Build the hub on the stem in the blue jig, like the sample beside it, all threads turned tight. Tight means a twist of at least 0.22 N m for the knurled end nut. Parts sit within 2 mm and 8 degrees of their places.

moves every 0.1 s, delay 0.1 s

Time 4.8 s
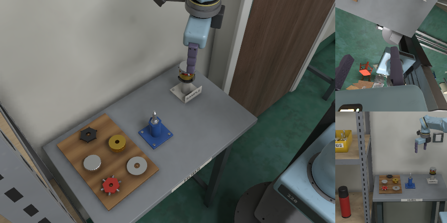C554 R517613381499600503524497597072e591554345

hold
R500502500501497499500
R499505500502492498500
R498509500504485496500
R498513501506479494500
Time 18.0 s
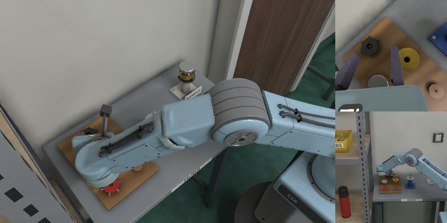C554 R455682368490559580599500513060e529606329

R484504501500503500500
R492501501
R497500500
hold
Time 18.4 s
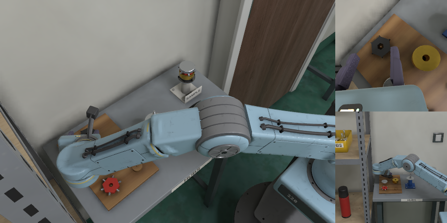C554 R448683369494559580600499507060e525616329

hold
R499507506
R498514512
R496519516e494514513
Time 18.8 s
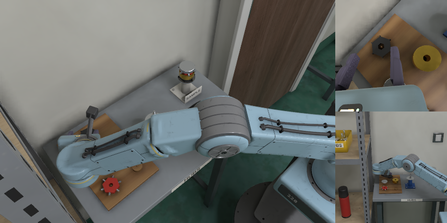C554 R448684370494559580600500508060e524617330

R496520515
R496519512
R496513506
R498507502
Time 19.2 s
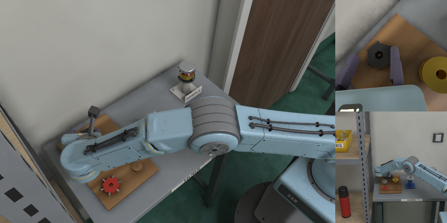C554 R447692376494559580600500508060e522624334

hold
hold
R500500500500500500460
R500500500500500500460
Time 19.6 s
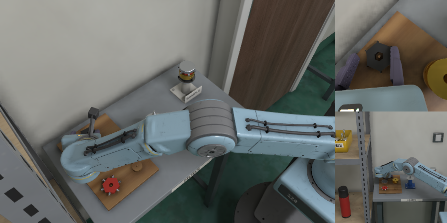C554 R446694376494559580600500508060e521625335

R501500500500500500460
R501500500500500500460
R500500500500500500490
R499500500500500500490
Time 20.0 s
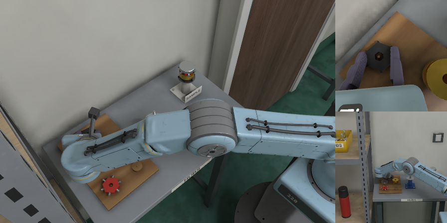C554 R446694376494559580600500508044e521625335

R500500500500500500490
hold
hold
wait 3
R500490500
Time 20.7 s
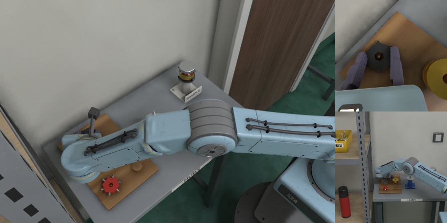C554 R446694376494559580600500508044e521625335

R502480500500499500500
R509476500500496500500
R516478501500492500500
R523479502500489500500
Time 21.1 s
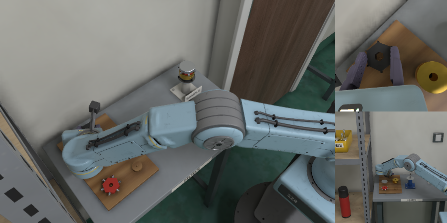C554 R449686377490559580599500512044e524618334

R528482502500487500500
R532482502500484500500
R535480501500483500500e533450505
R537479502500483500500
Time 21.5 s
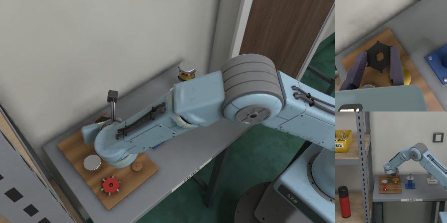C554 R461678377473559576594500534044e535596335

R538479502500482500500
R536482501500483499500
R532484501500486499500
R524488501499489500500
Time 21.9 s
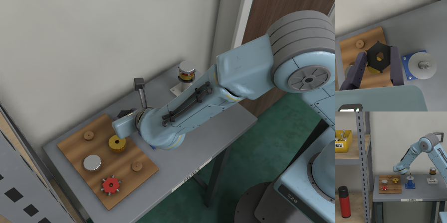C554 R477669378454559566582500557044e551577337

R515492501500493500500
R508495501500496500500
R503498500
hold
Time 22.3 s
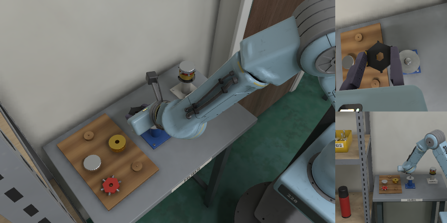C554 R483665378447559561576500565044e559570339

hold
R507500504
R515500507
R521499510
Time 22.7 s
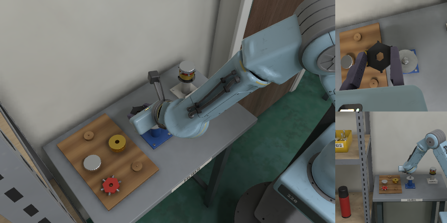C554 R486666379447559561576500565044e560569339

R523500511
R518503509
R511506505500501500500
R504512502
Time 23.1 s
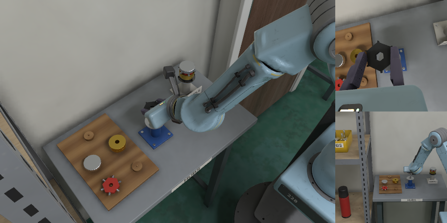C554 R494666383447559561576501565044e564567342

R501516501
R500518501
R500519500
R500518500
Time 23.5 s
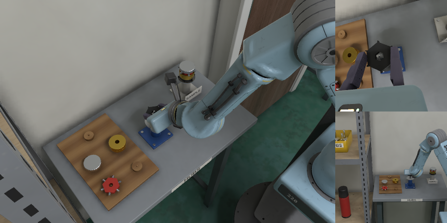C554 R495673383448559561576500565044e559570343

R500515500
R500511500500499500500
R500507500500498500500
R500504500
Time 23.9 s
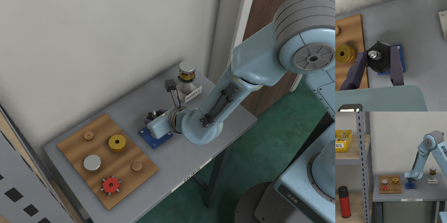C554 R495679383447559561576500565044e554574344

hold
R500500500
hold
R500500500500500500516
hold
